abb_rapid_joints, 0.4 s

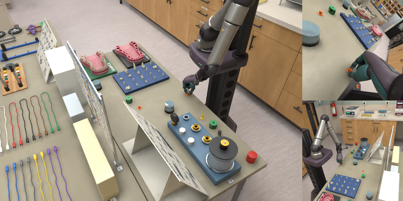R joints -88 41 -27 132 -24 33 144, 260 160 19, -1 0 -100, 53 -85 0, 0, tips 15 36 125, 16 59 127, 6 43 74, -10 40 66, -22 39 59. Torso joints 677. Base. Camera 792 1080 923, -23 -70 -67, -94 35 -5
MoveAbsJ [-88.0,41.2,-27.3,131.8,-24.1,33.4,144.3], vmax, fine, tool0;
g_MoveTo 0.4;
Set_thumb [15.1,36.1,125.2];
Set_index [15.9,59.5,126.6];
Set_middle [6.4,43.4,73.9];
Set_ring [-9.7,40.2,66.0];
Set_little [-21.6,39.3,59.4];
Set_torso [676.9];
Set_base [0.0,0.0,0.0];

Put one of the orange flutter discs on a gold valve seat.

MoveAbsJ [-88.1,39.7,-27.7,132.0,-24.3,34.5,143.7], vmax, fine, tool0;
g_MoveTo 0.0;
Set_thumb [16.0,48.0,120.2];
Set_index [17.8,47.5,121.7];
Set_middle [6.4,43.5,69.9];
Set_ring [-9.7,40.2,61.9];
Set_little [-20.4,39.3,55.9];
